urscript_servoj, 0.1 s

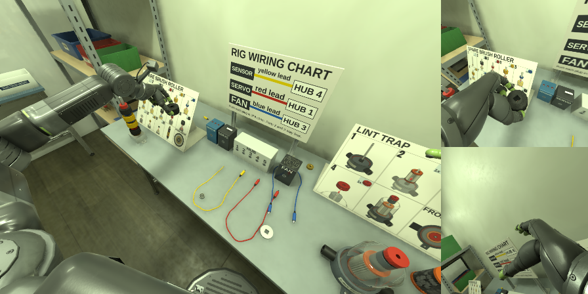R joints 153 25 145 128 112 96 85, 411 -297 438, 46 89 0, 82 -42 39, 96, tips 15 -12 123, 21 106 124, 4 106 125, -13 107 122, -28 104 102. L joints 70 70 -62 94 71 -55 61, 559 381 263, 21 -44 -87, -90 -44 1, 31, tips 15 -14 125, 15 -76 125, 7 -45 63, -10 -42 56, -22 -42 51. Torso joints 388. Base. Head 17 46. Camera 68 25 631, 67 21 -72, 30 -95 0
servoj([2.6631, 0.4368, 2.5277, 2.2399, 1.9516, 1.6748, 1.4787]) # right
rq_move(0) # right
set_thumb([0.015, -0.012, 0.123]) # right
set_index([0.021, 0.106, 0.124]) # right
set_middle([0.004, 0.106, 0.125]) # right
set_ring([-0.013, 0.107, 0.122]) # right
set_little([-0.028, 0.104, 0.102]) # right
servoj([1.2175, 1.2252, -1.0884, 1.6448, 1.2404, -0.9609, 1.0642]) # left
rq_move(172) # left
set_thumb([0.015, -0.014, 0.125]) # left
set_index([0.015, -0.076, 0.125]) # left
set_middle([0.007, -0.045, 0.063]) # left
set_ring([-0.010, -0.042, 0.056]) # left
set_little([-0.022, -0.042, 0.051]) # left
set_torso([0.388])
set_base([0.000, 0.000, 0.0000])
set_head([0.3014, 0.7979])

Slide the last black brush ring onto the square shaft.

servoj([1.2525, 1.2384, -1.0879, 1.4906, 1.3357, -0.9561, 0.9163]) # left
rq_move(213) # left
set_thumb([0.015, -0.027, 0.123]) # left
set_index([0.016, -0.063, 0.123]) # left
set_little([-0.021, -0.041, 0.051]) # left
set_base([0.000, 0.000, 0.0002])
